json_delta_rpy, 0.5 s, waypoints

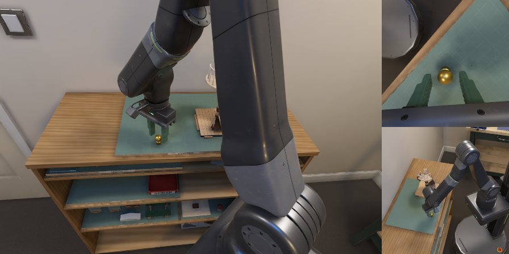R 476 -67 910, 0 0 -100, 99 15 0, 44. Base. Camera 75 242 1409, 48 -57 -67, -72 -69 7

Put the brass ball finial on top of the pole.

{"arm": {"position": {"x": 0.2, "y": 0.3, "z": -12.4}, "rotation": {"roll": -0.3, "pitch": 0.3, "yaw": 0.0}, "grip": 0.03}, "base": {"forward": -0.2, "left": 0.1, "turn_left": 0.0}}
